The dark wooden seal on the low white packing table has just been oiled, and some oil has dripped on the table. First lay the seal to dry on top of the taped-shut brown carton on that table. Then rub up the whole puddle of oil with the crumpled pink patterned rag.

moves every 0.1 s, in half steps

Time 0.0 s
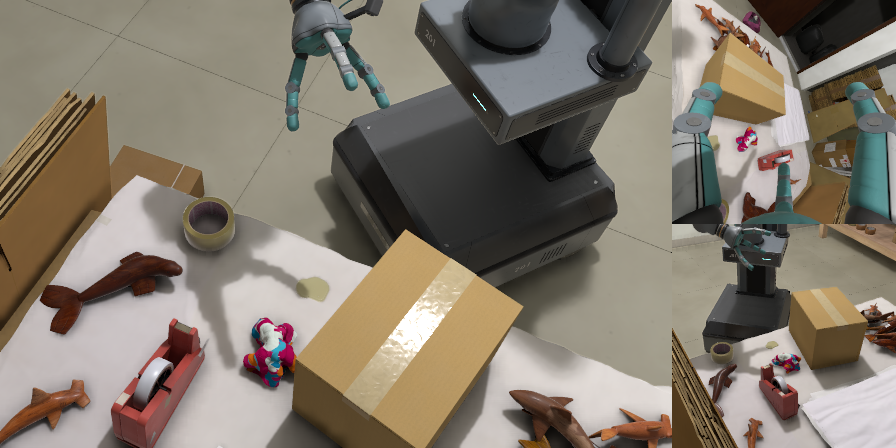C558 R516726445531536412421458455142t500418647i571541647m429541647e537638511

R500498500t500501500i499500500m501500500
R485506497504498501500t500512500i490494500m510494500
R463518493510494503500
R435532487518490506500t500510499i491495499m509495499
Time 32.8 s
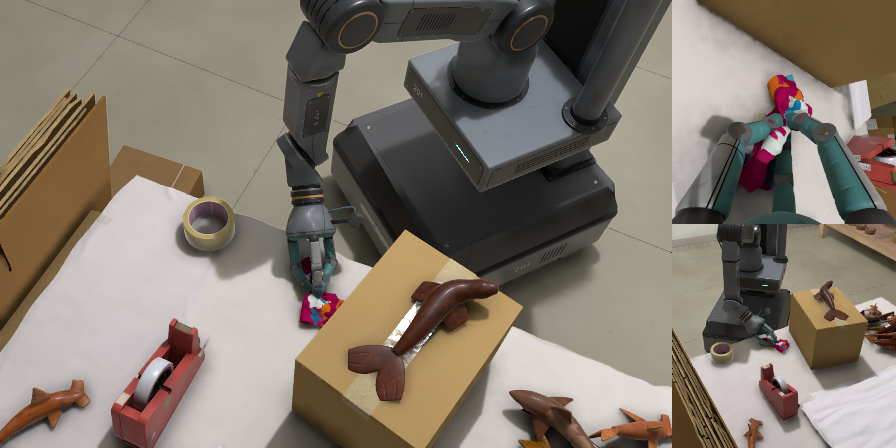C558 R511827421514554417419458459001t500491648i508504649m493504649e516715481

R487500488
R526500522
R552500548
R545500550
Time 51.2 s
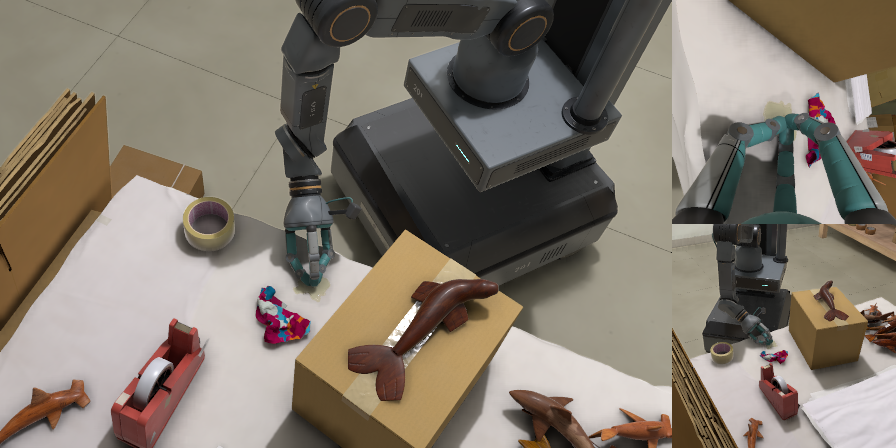C558 R510828426513554417419458459000t500496645i507504648m496506647e513716485

R453502456m503497498
R504502481t500504497i490496494m507494495
R552500510t500515491i477488483m520486484
R580500533t500524484i467481470m531480471
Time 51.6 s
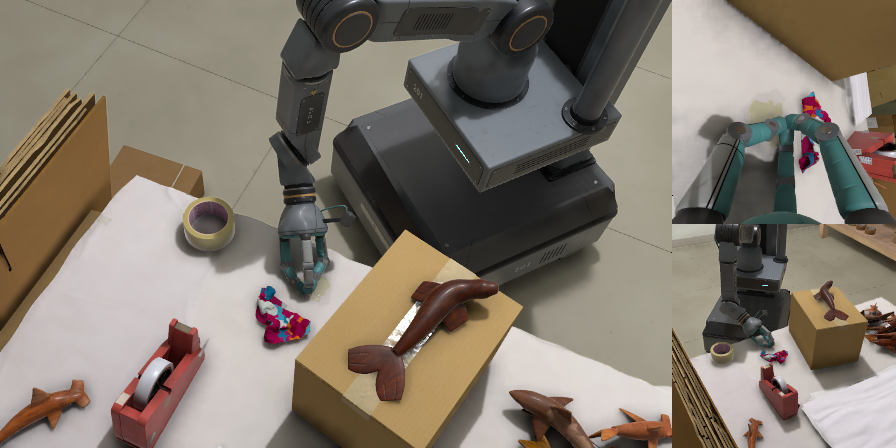C558 R510828424513554417419458459000t500496644i507504647m496506646e514717483

R560500529t500525483i466480468m532479469
R508500503i466480468
R458500472t500524483m531478469
R432500454i465480468
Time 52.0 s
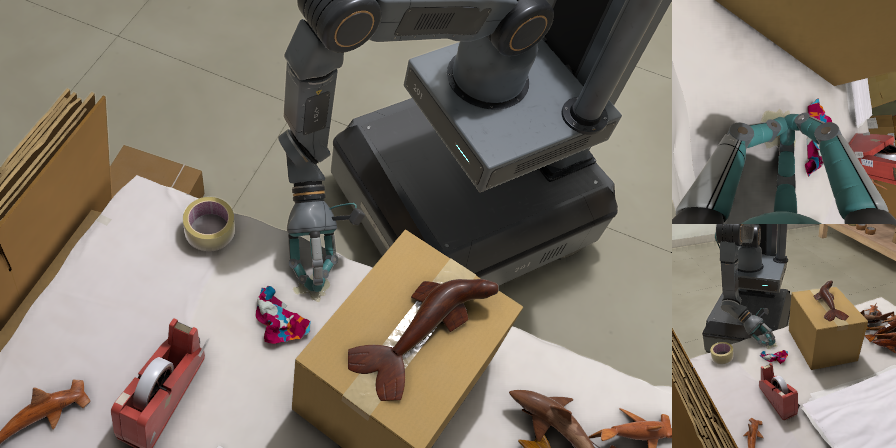C558 R511828423513554417419458459000t500497644i507504647m497507646e515716482

R452500458t500524483
R503500482t500525483
R551500512i465479467m532477469
R579500535t500520487i470482474m527480476
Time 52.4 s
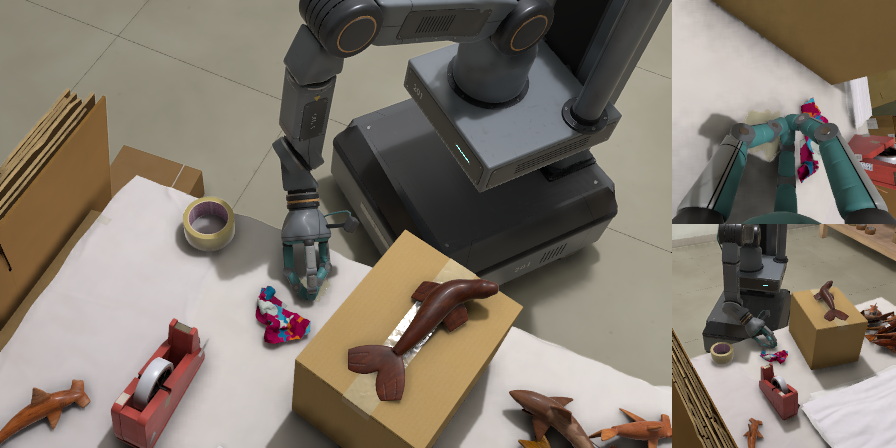C558 R510828420513554417419458459000t500498644i507505647m497507646e515717480

R559500531t500513491i477486482m520484483
R508500506t500507496i484491490m512489491
R456500478t500500499i493496496m504494497
R427502462t500499499i495498497m503496498
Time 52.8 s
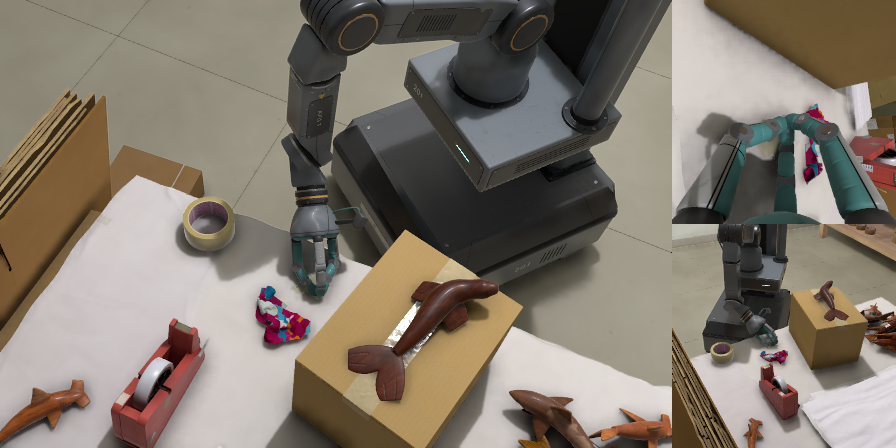C558 R513828421513554417419458459000t500496645i508505648m495507647e516716480

R443502469t500503497i490495494m507494495
R495502496t500514491i477487483m520486484
R542502528t500523484i466481470m530480471
R570500550t500525483i465481467m531479468
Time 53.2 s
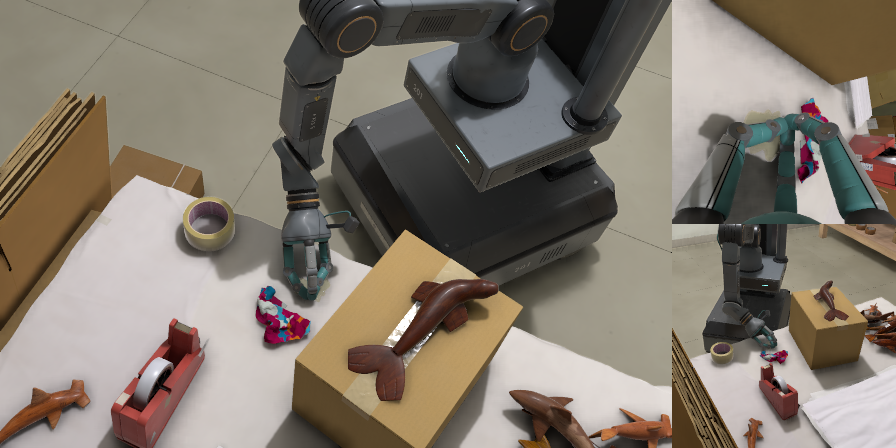C558 R512828421513554417419458459000t500498643i507504647m497507646e515717480

R550498546m531478469
R499498519i465480468
R449500488
R425500468m531477469
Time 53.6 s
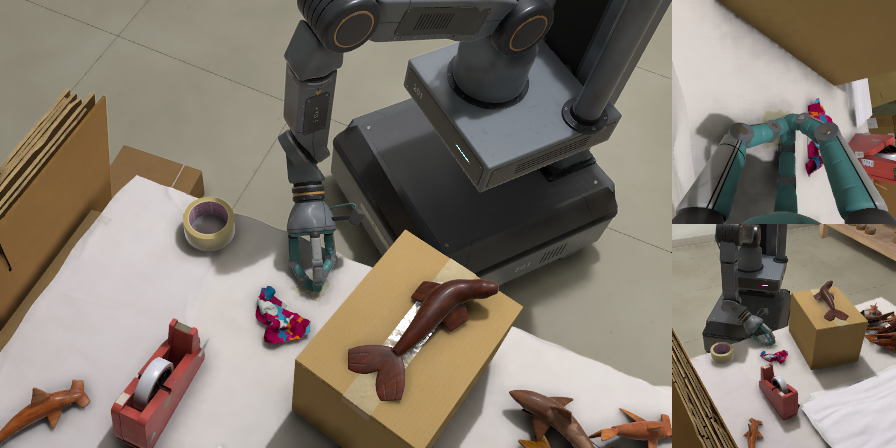C558 R511828424513554417419458459000t500498643i507504647m497508646e515716482

R444500472i465480467
R494500498t500524484i464479467m531476469
R542500528
R571500549
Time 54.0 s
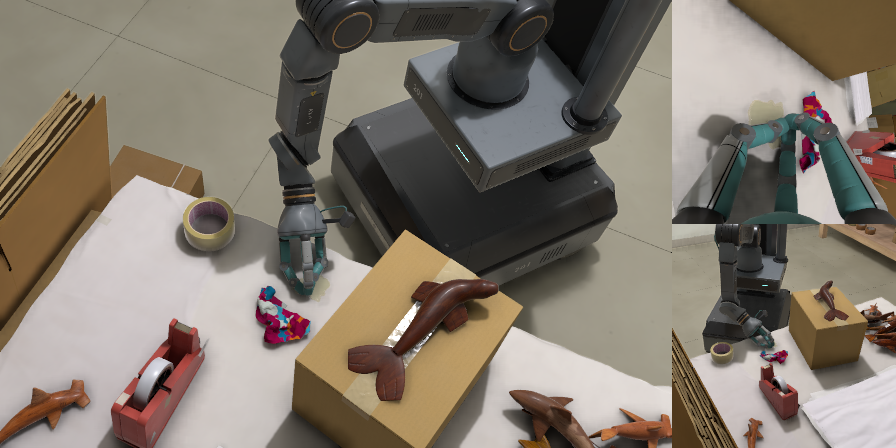C558 R510828424513554417419458460000t500499644i507505648m498508646e514717482

R565500550t500519487i469482473m526479475
R543500533t500512492i476486482m519483484
Rt500506496i484491489m512488491
Rt500499500i492496496m504493497
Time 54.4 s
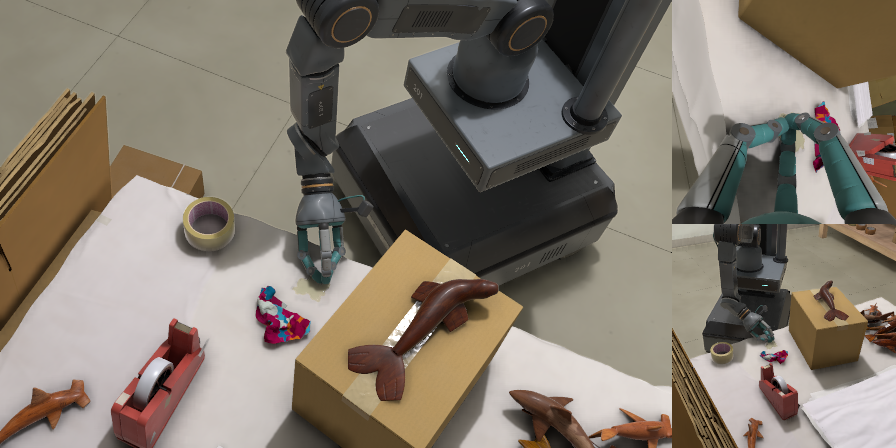C558 R517828429513554417419457460000t500498644i508505648m497508647e514716484

Rt500498500i494497497m502494498
Ri494497497
R500490500t500497500i495498497m502497498
R497472498t500490501i502502498m495501499
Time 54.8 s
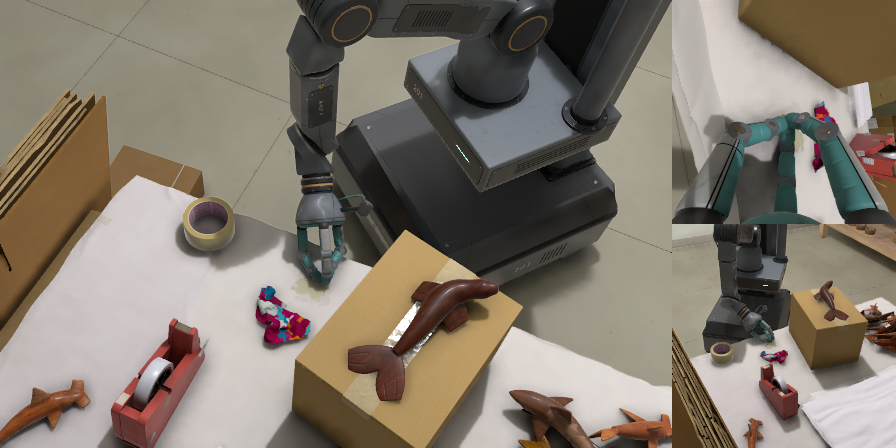C558 R516828429513554417419458459000t500494644i508505648m495508647e514715484

R490452490t500482502i510507499m487506500
R478434476501498498500t500481501i514510500m484508500
R462436457t500488501i511507501m488505501
R445448436i506503500
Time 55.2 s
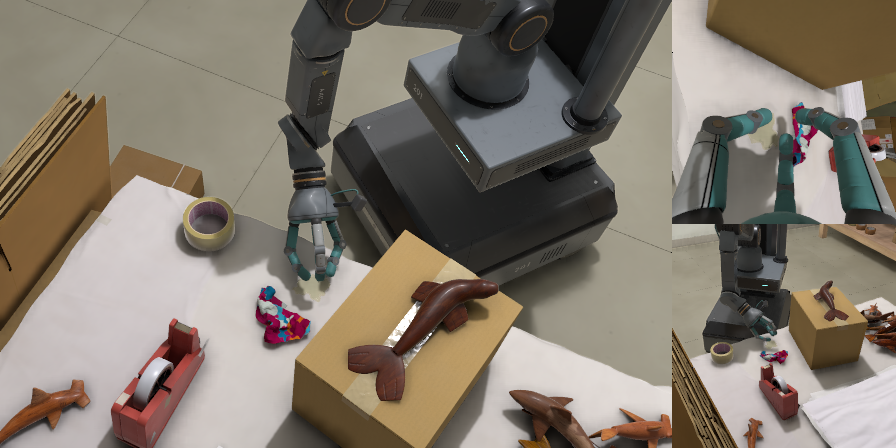C558 R512818424514555418419459459033t500475646i520513648m481514647e518707485

R440468422m498499500
R440484419t500501500i500499499
R446498428
R455516440m500499500
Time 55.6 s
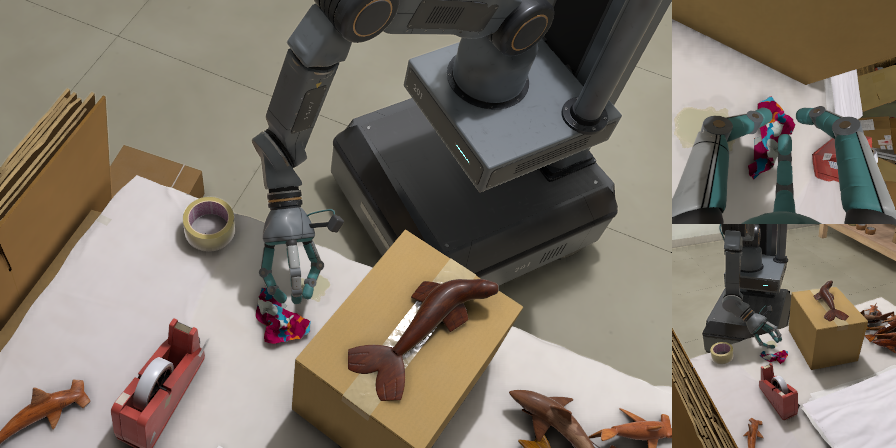C558 R502815411515555418419459458032t500476646i521512647m480513647e520708480

R466532455
R478542472
R489544487t500501500i499499500m500499499
R498540496
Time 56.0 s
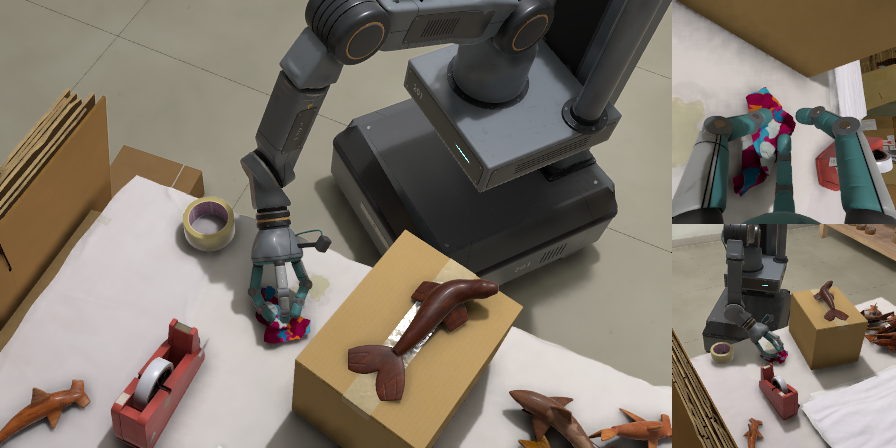C558 R498823406514555418419459458031t500476646i520512647m480512646e518716476

R500530500m500499500
R502516501
hold
Rt500503499i495497498m504497498
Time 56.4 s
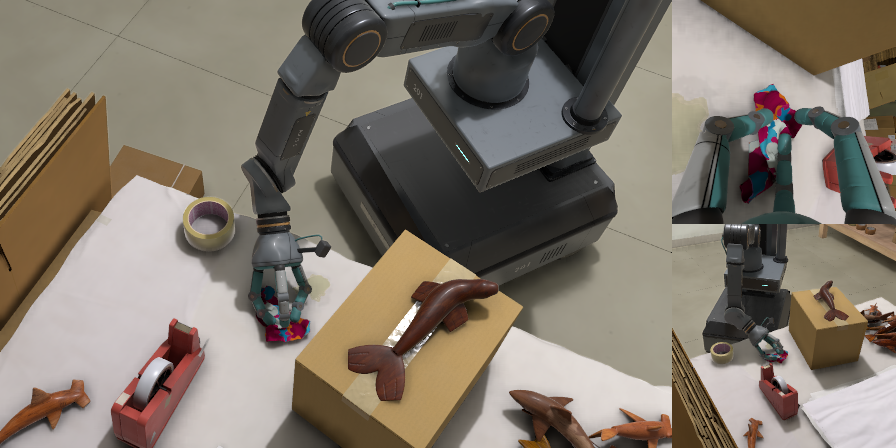C558 R498826406514555418419459459029t500477646i520511646m481512646e517720476

Rt500506498i491495496m508495496
Ri493496497m506496497
Rt500502500i497498499m502498499
Rt500499501i501500501m499500501
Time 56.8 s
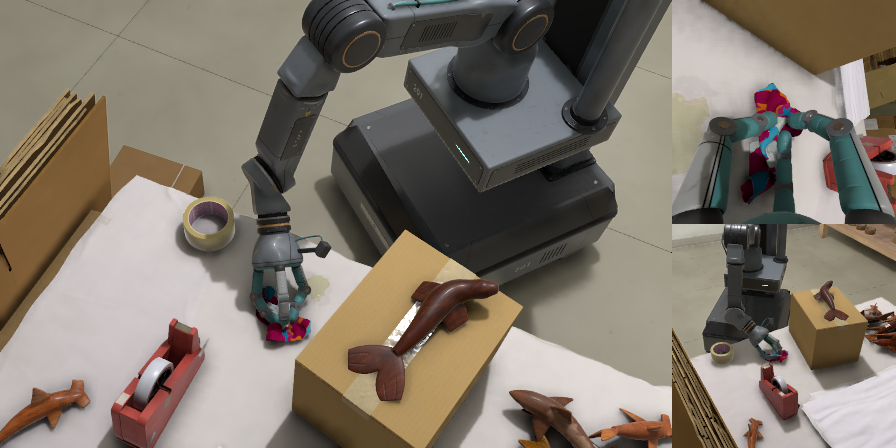C558 R498826406514555418419459458016t500483644i513507643m487508643e517720475

Rt500498501i502501502m498501502
R499498502t500505498i494496498m506496498
R496496502499502502500t500516493i482490489m518489489
R493498503t500524486i472484478m528484478
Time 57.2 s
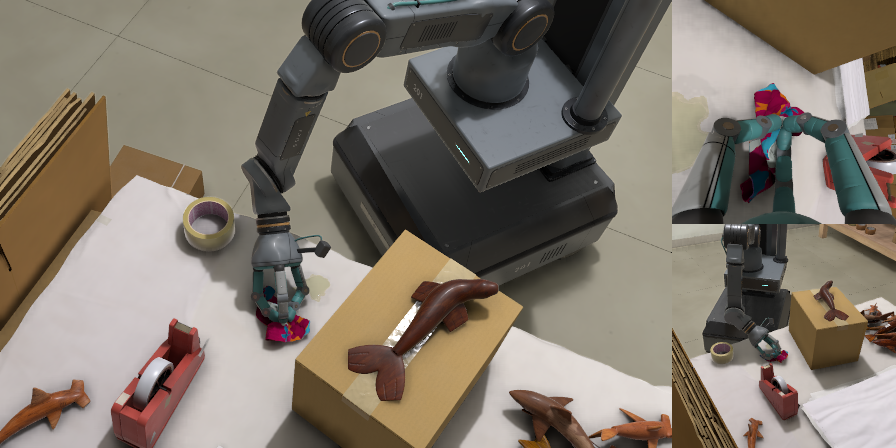C558 R498826406513555417419458459000t500490642i505502640m494504641e517720476

Rt500520489i477487482m523487482
R498500503
R500500503m522487483
R500502503t500518489m523486482
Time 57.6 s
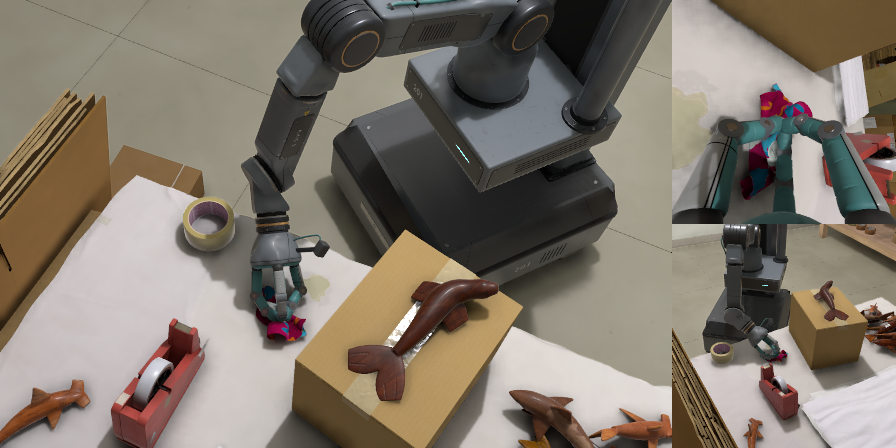C558 R497826406513555417419458459000t500491642i504501640m494504641e517720476

R500502503i479489483
Rm523486481
Rt500519488
Rm524486480
